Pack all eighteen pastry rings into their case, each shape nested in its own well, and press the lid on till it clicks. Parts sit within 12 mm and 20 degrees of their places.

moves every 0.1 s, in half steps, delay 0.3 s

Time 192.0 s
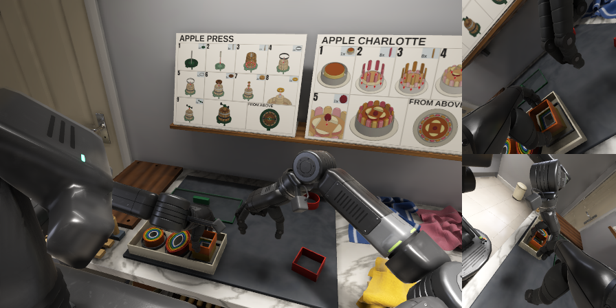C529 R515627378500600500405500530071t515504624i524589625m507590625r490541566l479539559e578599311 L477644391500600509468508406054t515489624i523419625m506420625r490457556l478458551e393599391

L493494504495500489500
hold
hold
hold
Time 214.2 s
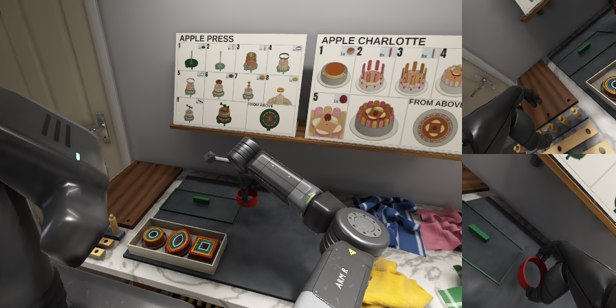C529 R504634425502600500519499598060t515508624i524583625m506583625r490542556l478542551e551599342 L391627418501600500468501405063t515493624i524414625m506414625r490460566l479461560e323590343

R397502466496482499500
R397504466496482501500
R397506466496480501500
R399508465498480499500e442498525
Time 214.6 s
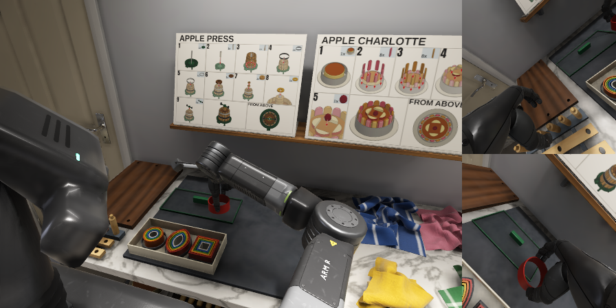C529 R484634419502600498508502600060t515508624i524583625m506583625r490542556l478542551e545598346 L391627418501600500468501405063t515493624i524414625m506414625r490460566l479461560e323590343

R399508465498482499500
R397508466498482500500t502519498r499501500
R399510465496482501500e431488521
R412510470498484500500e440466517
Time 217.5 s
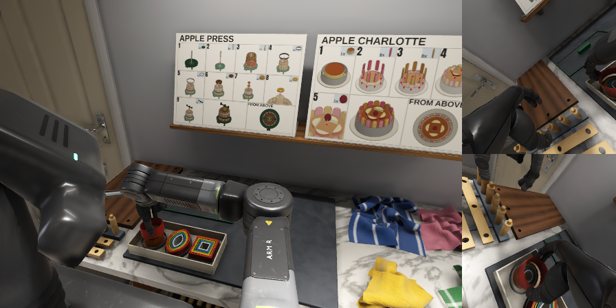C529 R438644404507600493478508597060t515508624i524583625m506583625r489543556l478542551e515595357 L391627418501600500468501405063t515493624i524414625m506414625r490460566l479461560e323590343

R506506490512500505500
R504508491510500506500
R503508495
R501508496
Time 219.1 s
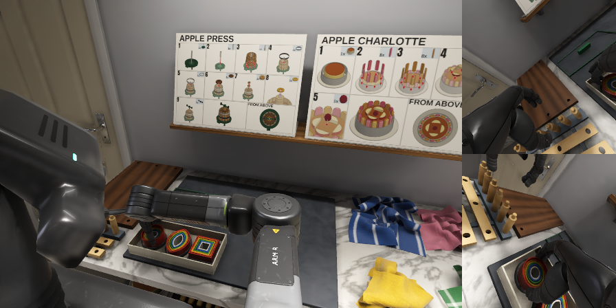C529 R438650403500600506478494597060t515508624i524583625m506583625r489543556l478542551e521600355 L391627417501600500468501405063t515493624i524414625m506414625r490460566l479461560e323590343

hold
hold
hold
hold
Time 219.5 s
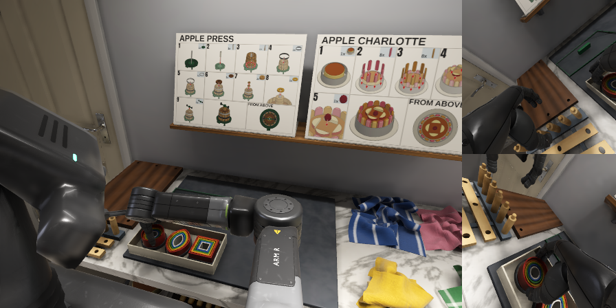C529 R438650403500600506478494597060t515508624i524583625m506583625r489543556l478542551e521600355 L391627417501600500468501405063t515493624i524414625m506414625r490460566l479461560e323590343

R504486499
R504472499
R503464497
R501466498
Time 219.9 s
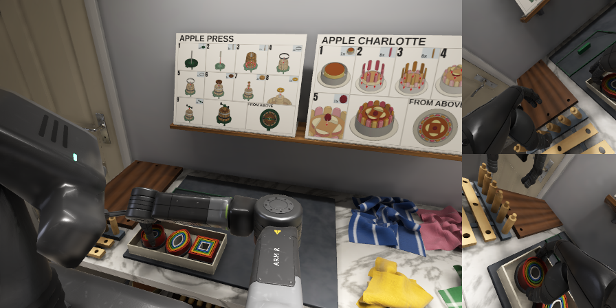C529 R438649403500600506478494597060t515508624i524584625m506583625r489543556l478542551e521600355 L391627417501600500468501405063t515493624i524414625m506414625r490460566l479461560e323590343

R503476503493500504500
R506488509485500506500t502519499m500491498
R509494512481500507500
R507494513483500506500
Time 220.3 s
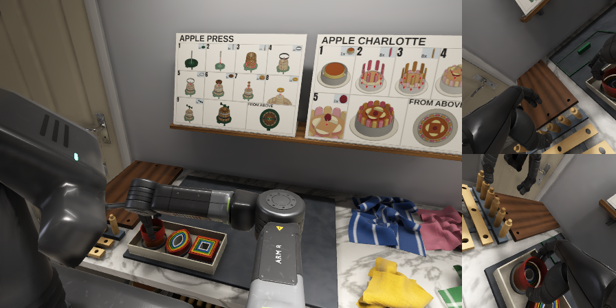C529 R438643403499600504478496598060t515508624i524584625m506583625r489543556l478542551e522597355 L391627417501600500468501405063t515493624i524414625m506414625r490460566l479461560e323590343

R506496507491500504500
R502496500
hold
hold
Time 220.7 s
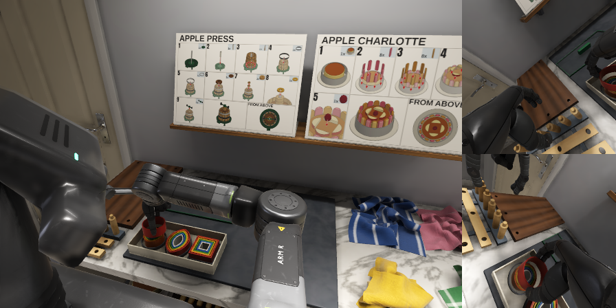C529 R440642405495600493478506597060t515508624i524583625m506583625r489543556l478542551e522598355 L391627418501600500468501405063t515493624i524414625m506414625r490460566l479461560e323590343

hold
hold
R501502496498500500500
R499506496
R499508496499500502500
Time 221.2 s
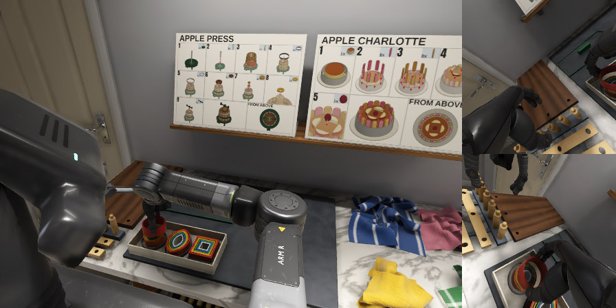C529 R440642405495600493478506597060t515508624i524583625m506583625r489543556l478542551e522598355 L391627418501600500468501405063t515493624i524414625m506414625r490460566l479461560e323590343

R501508496
R501504494
R500502490
R499500486t500519498
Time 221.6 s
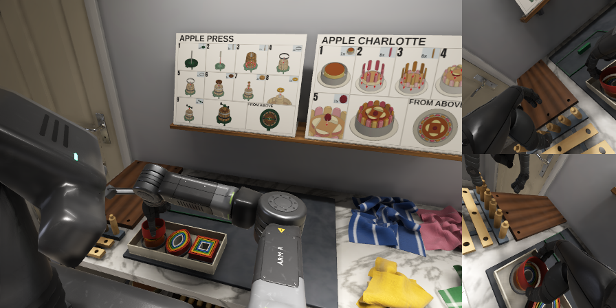C529 R439644405494599492478507597060t515508624i524583625m506583625r489543556l478542551e522599355 L391627418501600500468501405063t515493624i524414625m506414625r490460566l479461560e323590343

R499502488505500497500e498492500
R500504490511500495500
R498506492512500497500
R500508498
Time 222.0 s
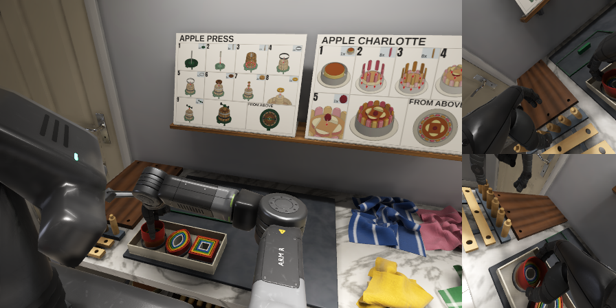C529 R439645403495600493478506597060t515508624i524584625m506583625r489543556l478542551e522599355 L391627418501600500468501405063t515493624i524414625m506414625r490460566l479461560e323590343

R502508500
R502510500
R502510500
R502508500
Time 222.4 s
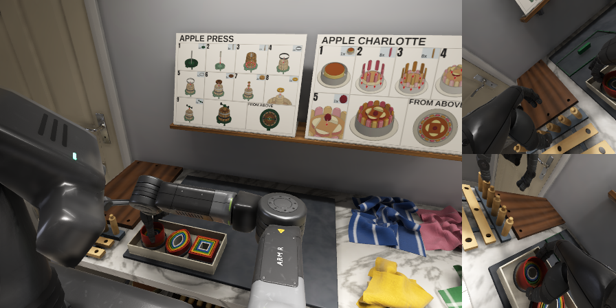C529 R438647403496600498478501598060t515508624i524584625m506583625r489543556l478542551e522599355 L391627418501600500468501405063t515493624i524414625m506414625r490460566l479461560e323590343

R502504501
R502502501502500500500
R502502500506500499500
R501504496510500498500
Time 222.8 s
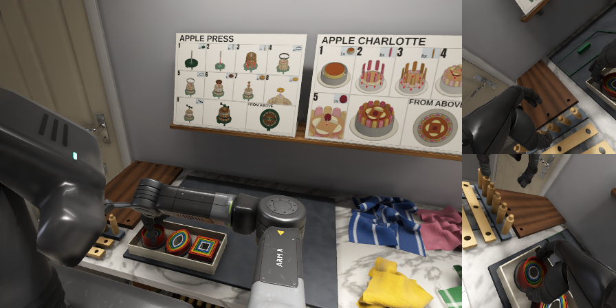C529 R439649403496600498478501598060t515508624i524583625m506583625r489543556l478542551e522601355 L391627418501600500468501405063t515493624i524414625m506414625r490460566l479461560e323590343

R501506496512500497500
R501508496510500498500
R502498500500500500500
R504498499498500500500
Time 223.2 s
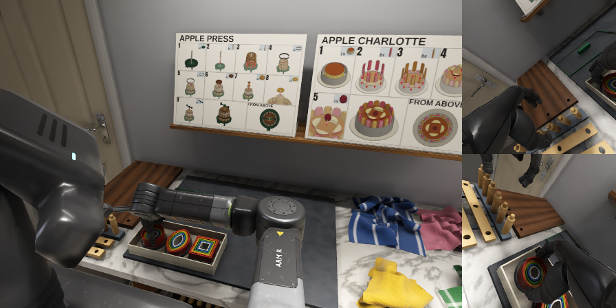C529 R438650403498600504478496597060t515508624i524583625m506583625r489543556l478542551e522601355 L390627417501600500468501405063t515493624i524414625m506414625r490460566l479461560e323590343

hold
R501500498502500500500
hold
hold
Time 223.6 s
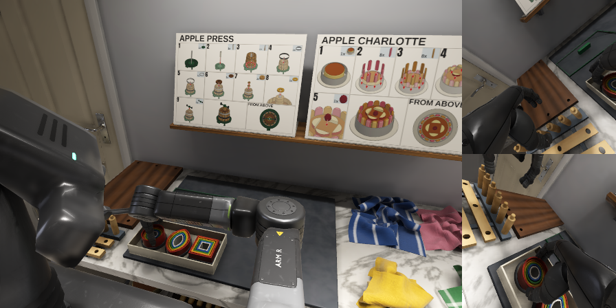C529 R438650403498600504478495597060t515508624i524583625m506583625r489543556l478542551e522601355 L391627418501600500468501405063t515493624i524414625m506414625r490460566l479461560e323590343

R502496500502500500500
R503486497
R501474498
R501466498
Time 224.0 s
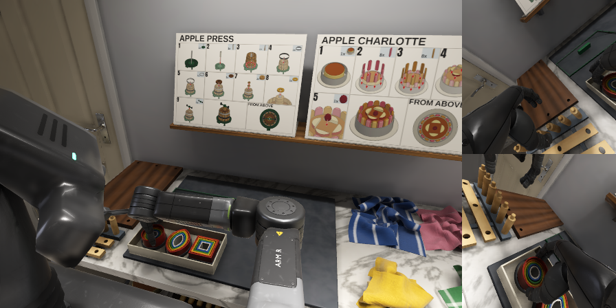C529 R438650403499600505478495597060t515508624i524583625m506583625r489543556l478542551e522601355 L391627417501600500468501405063t515493624i524414625m506414625r490460566l479461560e323590343

R500466498500500498500
R496476501498500492500
R492488502496500484500
R490494500497500480500
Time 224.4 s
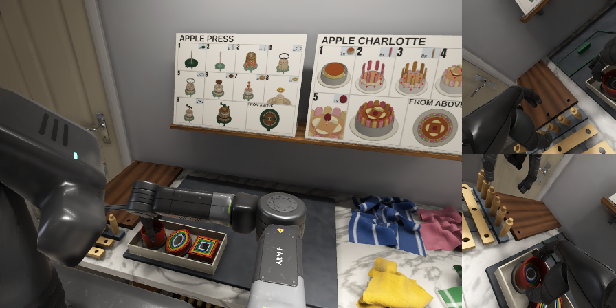C529 R438644403499600505478494597060t515508624i524583625m506583625r489543556l478542551e522598355 L391627418501600500468501405063t515493624i524414625m506414625r490460566l479461560e323590343

R490494500498500482500
R494494499497500488500
hold
hold
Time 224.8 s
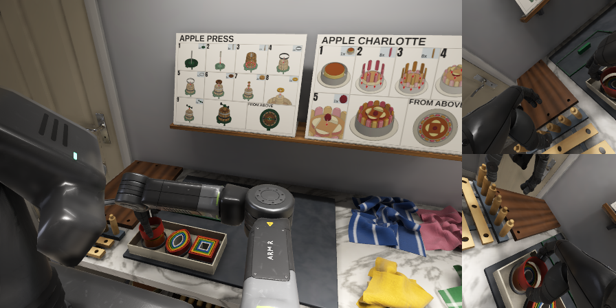C529 R437642403510599503478499598060t515508624i524583625m506583625r489543556l478542551e516595356 L390627418501600500468501405063t515493624i524414625m506414625r490460566l479461560e323590343

hold
hold
hold
hold
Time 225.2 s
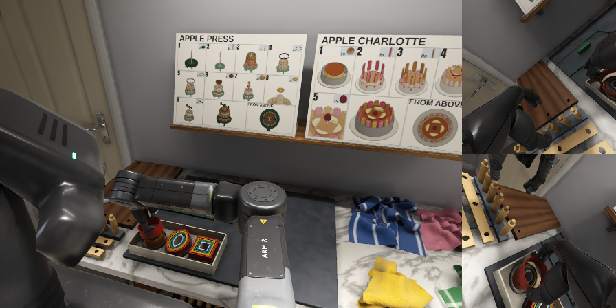C529 R437642403514599502478501598060t515508624i524583625m506583625r489543556l478542551e513593357 L391627418501600500468501405063t515493624i524414625m506414625r490460566l479461560e323590343

R501502498500500502500
R503506497499500504500
R504508499
R503508497
R505506497
R509502496
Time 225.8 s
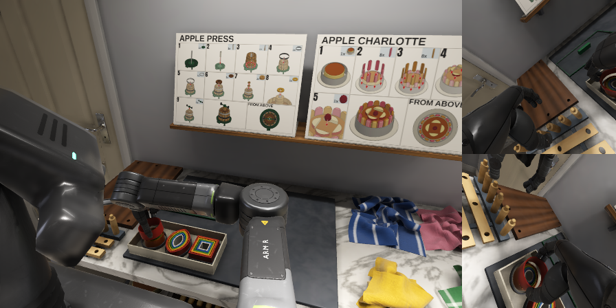C529 R437643403512599502478501598060t515508624i524583625m506583625r489543556l478542551e514594357 L391627418501600500468501405063t515493624i524414625m506414625r490460566l479461560e323590343

R513500493
R513502493501500506500
R511504495503500514500e526508496
R505506497503500512500
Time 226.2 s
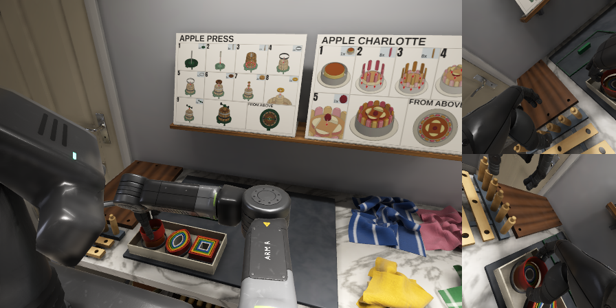C529 R438645403512599502478501597060t515508624i524583625m506583625r489543556l478542551e516596357 L391627418501600500468501405063t515493624i524414625m506414625r490460566l479461560e323590343

R500508500
R496510499
R495510497
R499508496
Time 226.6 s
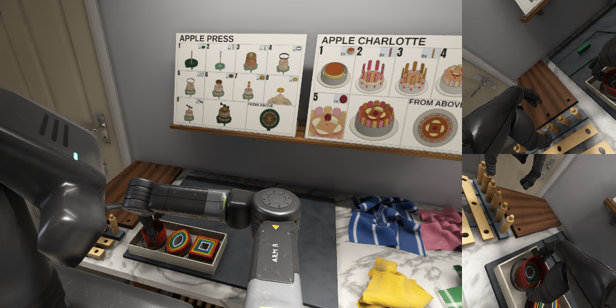C529 R439646403505600503478498598060t515508624i524583625m506583625r489543556l478542551e519597356 L391627417501600500468501405063t515493624i524414625m506414625r490460566l479461560e323590343

R501508498
R500504500
R496502501
R498502499503500505500
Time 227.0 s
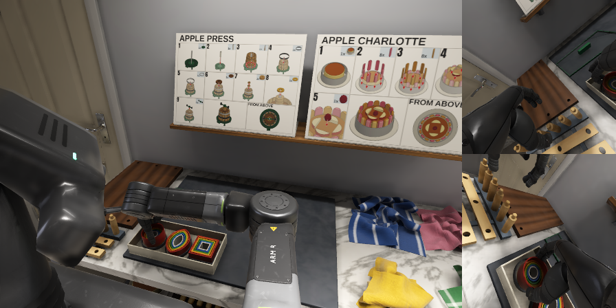C529 R438649402505600503478498597060t515508624i524583625m506583625r489543556l478542551e519599356 L390627418501600500468501405063t515493624i524414625m506414625r490460566l479461560e323590343

R503504497505500511500
R509504496503500512500
R509506496502500510500
R505506497
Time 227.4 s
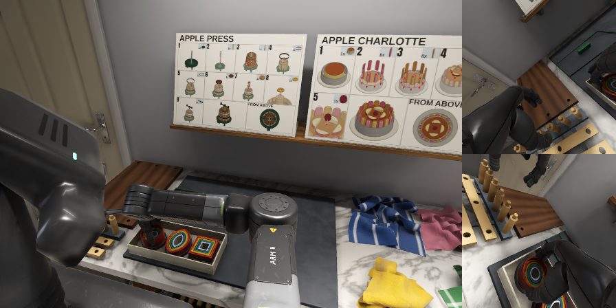C529 R438650403503600505478496597060t515508624i524583625m506583625r489543556l478542551e519600356 L390627418501600500468501405063t515493624i524414625m506414625r490460566l479461560e323590343

R502506500
hold
R501500498
hold
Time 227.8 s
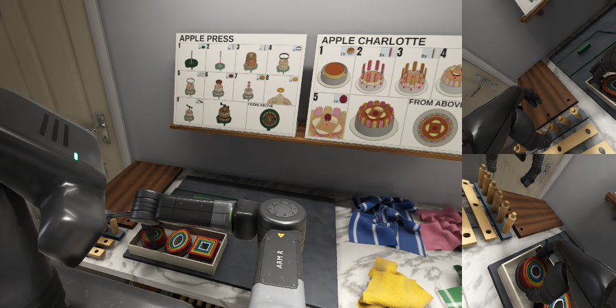C529 R438651403497600506478494597060t515508624i524583625m506583625r489543556l478542551e523603355 L391627418501600500468501405063t515493624i524414625m506414625r490460566l479461560e323590343

R503498497
Rt501514499i498493499m501493499
Rt500505500i499498500m500498500
R501500498t500499500i500501500m500501500
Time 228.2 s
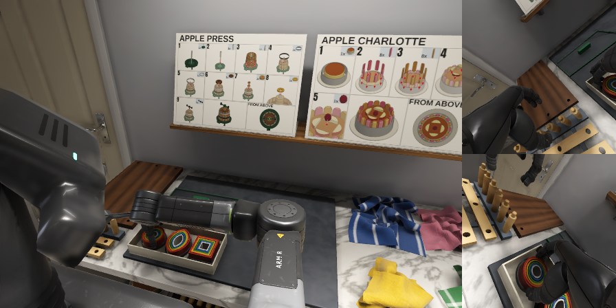C529 R438652403497600506478494597060t515508624i524583625m506583625r489543556l478542551e523603354 L391627418501600500468501405063t515493624i524414625m506414625r490460566l479461560e323590343

R501502498t500499500m500501500
Rt500498500i500502500m500502500
Rt500498500i500502500m500502500
R502494500t500496500i500505500m500504500r500499501l500499501
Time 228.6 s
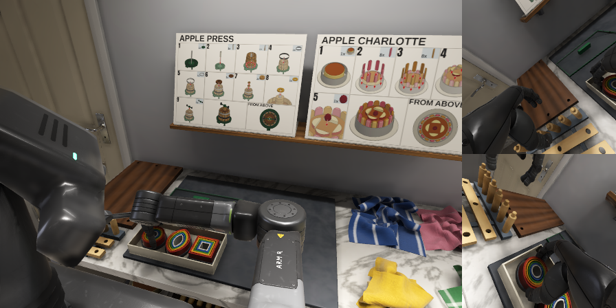C529 R438652403497600506478494597064t515506624i524585625m506585625r489543556l478542551e523603354 L391627418501600500468501405063t515493624i524414625m506414625r490460566l479461560e323590343

R501480498t500498500i500504500r500500503
R501466498i500502500r500499504l501498505
R501456498m500501500l501499504
R501454498r500498506l501499506e497466505
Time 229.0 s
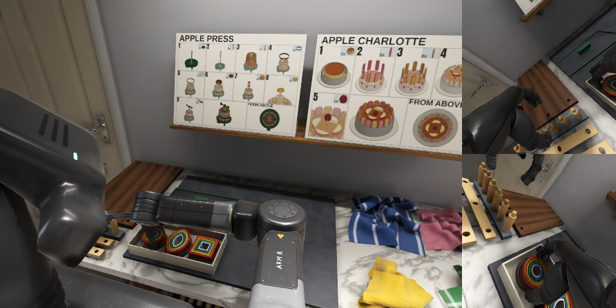C529 R439651403497600506478494597071t515503624i524590625m506589625r490542557l478541551e523602355 L391627418501600500468501405063t515493624i524414625m506414625r490460566l479461560e323590343

R501462498e497472503
R501476498r500499504l500499503
R500488498
Rr500500501
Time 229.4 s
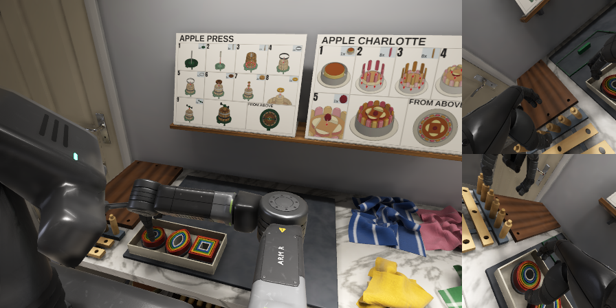C529 R439642403497600506478494597071t515503624i524590625m506589625r490540564l479539558e523597355 L391627418501600500468501405063t515493624i524414625m506414625r490460566l479461560e323590343

Rl501500501
hold
R504498501t500504500i500496500m500497500r500500501
R511494512500504500500t500510500i500491500m500492500
R522490523500510500500t500513500i500487500m500488500
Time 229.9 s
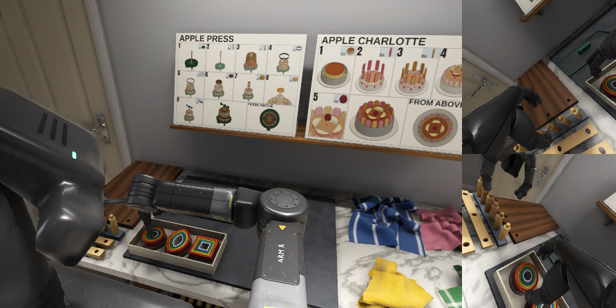C529 R438641403497600506478494597071t515503624i524590625m506589625r490540566l479539560e523596355 L391627418501600500468501405063t515493624i524414625m506414625r490460566l479461560e323590343

R535488541498516500500t500512500i500487500m500488500
R545488557498522499500t500511500i500488500m500488500
R552488570498526499500t500510500i500489500m500489500
R555490573498526499500t500509500i500495500m500495500e490488502
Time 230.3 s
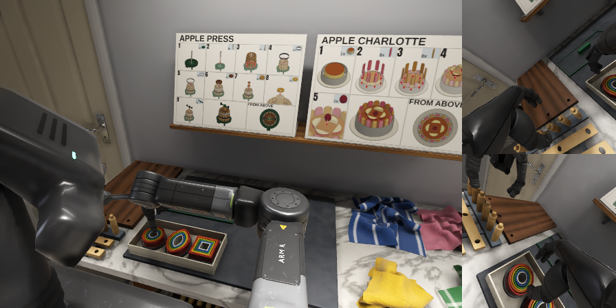C529 R442640408498600505485494599046t515516624i524577625m506578625r490540566l479539560e523596355 L391627417501600500468501405063t515493624i524414625m506414625r490460566l479461560e323590343

R557494574498526500500t500502500i500497500m500496500e485488506 L501496498
R557498573498528500500t500503500
R557502574498528499500i500498500r500500499l500500499
R557504573498526499500t500501500i500499500r501500500
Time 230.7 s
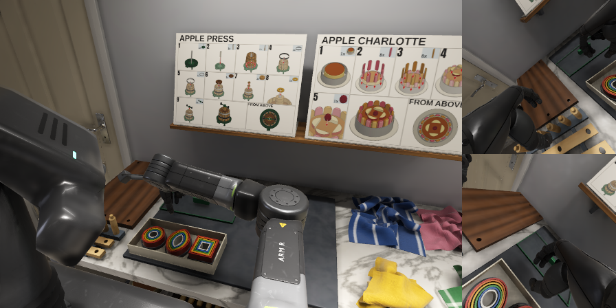C529 R452638421499600503501497600027t515526624i524567625m506568625r490540566l479539560e522595355 L391627418501600500468501405063t515493624i524414625m506414625r490460566l479461560e323590343

R551508564500524500500t500503499i500498499m500498499
R542510554500520500500t500501500i500501500m500499500
R529514536500514500500i500501500r499500500l500500501
R517516519500508500500m500501501r499500500
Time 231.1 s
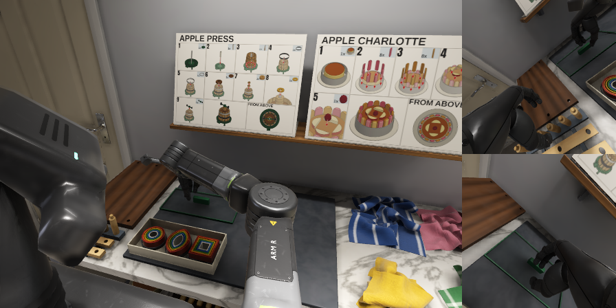C529 R465640439500600500523500597023t515528624i524565625m506566625r491540566l479539559e516594357 L391627418501600500468501405063t515493624i524414625m506414625r490460566l479461560e323590343

R508514508502504500500t500499500
R505508503
R502504500
hold
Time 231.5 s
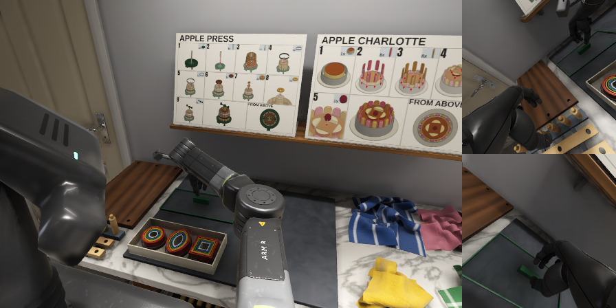C529 R470643445500600500530500595023t515528624i524566625m506566626r490540566l478539560e511596357 L391627418501600500468501405063t515493624i524414625m506414625r490460566l479461560e323590343

R501500496
hold
hold
hold
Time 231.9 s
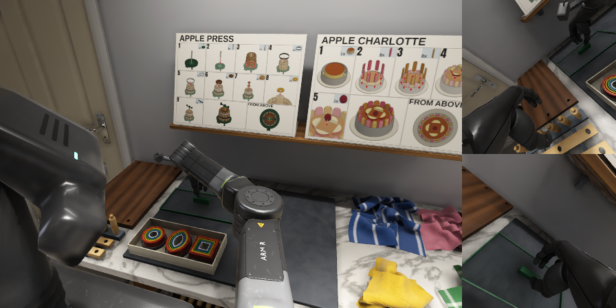C529 R470644445500600500530500595024t515527624i524566625m506566626r490540566l478539560e511596357 L391627418501600500468501405063t515493624i524414625m506414625r490460566l479461560e323590343

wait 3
L501496496
hold
L501496498500500502500
L503498497
hold
R501504498
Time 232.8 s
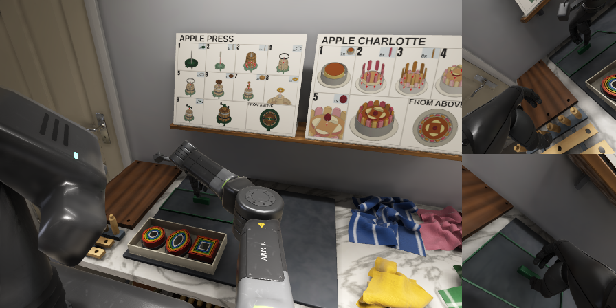C529 R470644445500600500530500595024t515527624i524566625m506566626r490540566l478539560e511596357 L391627417501600500468501405063t515493624i524414625m506414625r490460566l479461560e323590343

R501516498
R499526496
R501532496
R501526498500500500500e492508500
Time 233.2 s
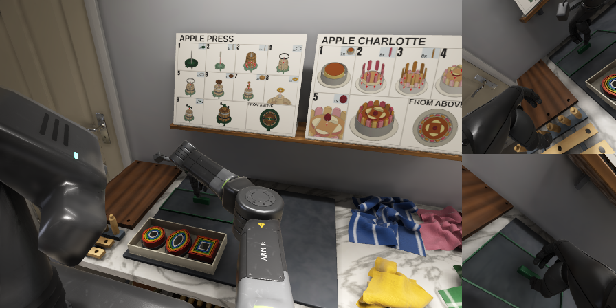C529 R470645445500600500530500595024t515527624i524566625m506566626r490540566l478539560e511597357 L391627417500600500468500405063t515493624i524414625m506414625r490460566l479461560e324590343

R502514500
R501502498
hold
hold
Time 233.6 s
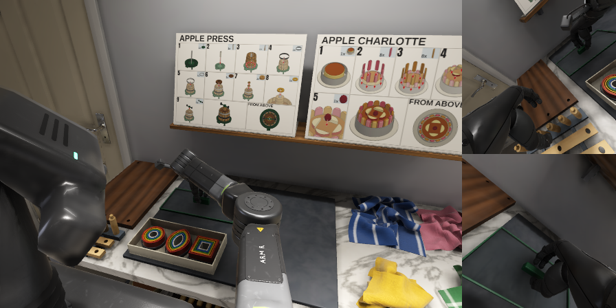C529 R470651445500600500530500595024t515527624i524566625m506566626r490540566l478539560e510600357 L391627417500600500468500405063t515493624i524414625m506414625r490460566l479461560e324590343

R501498498
hold
Rt500504500i500496500m500494499
hold
Rt500504500i500496500m500495500
Rt500504500i500496500m500496500
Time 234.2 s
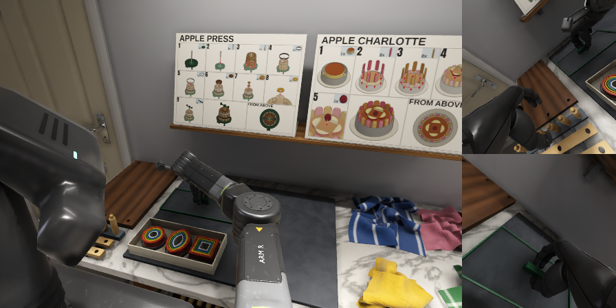C529 R470652445500600500530500595024t515527624i524566625m506566626r490540566l478539560e510600357 L391627417500600500468500405063t515493624i524414625m506414625r490460566l479461560e323590343

Ri500496500m500496500
Rt500504500i500496500m501500500
Rt500499500i500495500m500501500
Rt500505498i499498499m500496498l500500499
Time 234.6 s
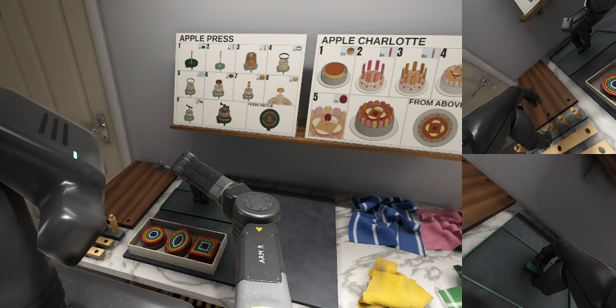C529 R470652445500600500530500595013t515532624i524561625m506560625r490540566l478539560e510600357 L391627417500600500468500405063t515493624i524414625m506414625r490460566l479461560e323590343

Rt502517494i498493497m499490496r500500497l501501498
Rt503528489i497488495m499486494l501500497
R501488498t504530487i498487494m499486493r500500497l501501497
R501470498r500500497
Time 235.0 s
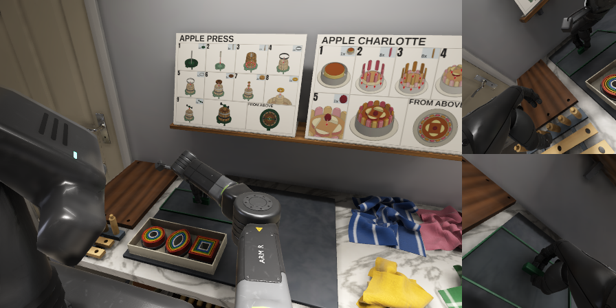C529 R470652445500600500530500595011t515533624i524558625m506559625r490540566l478539559e510600357 L391627417500600500468500405063t515493624i524414625m506414625r490460566l479461560e323590343

R501448496i498486494r500500497l501500498
R500432492i497487495r500500497l500500498
R497432478498500500500r500500497l500500498
R492444459
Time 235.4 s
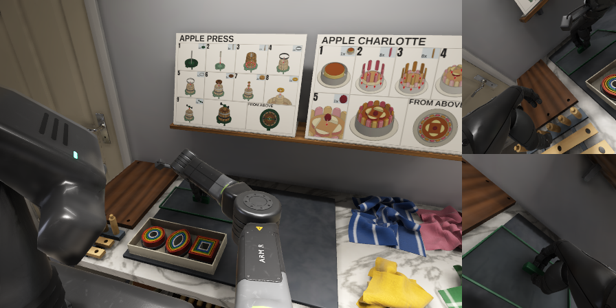C529 R470648445500600500530500595008t515535624i524558625m507558625r490540562l479540556e511597357 L391627417500600500468500405063t515493624i524414625m506414625r490460566l479461560e323590343

R484462436498500499500t503528488r500501497l500501498e536478495
R479476416496500499500e538484495
R476488403494500499500e537492493
R476494401494500499500r500501499l500501499e528498495
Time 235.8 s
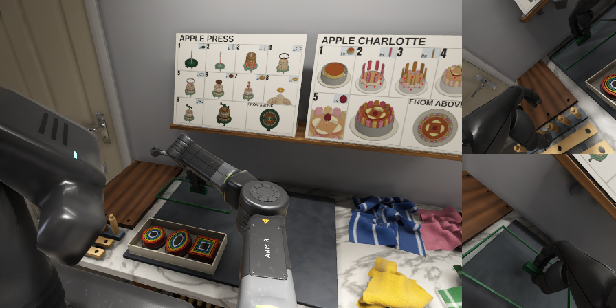C529 R468636439500600499530501595008t516535624i523558625m507558625r490540559l479540554e516592357 L391627417500600500468500405063t515493624i524414625m506414625r490460566l479461560e323590343

R474498401494500499500e521500495
R474502401494500499500e514502497
R477506407494500499500m498485493r500501499
R480510418494500499500
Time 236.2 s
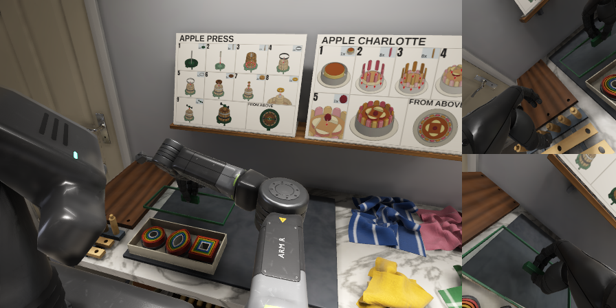C529 R463634419501600496530503595008t516535624i523558625m507558625r490541557l478541552e524591355 L391627417500600500468500405063t515493624i524414625m506414625r490460566l479461560e323590343

R486512442
R491514463
R495512481
R500508492
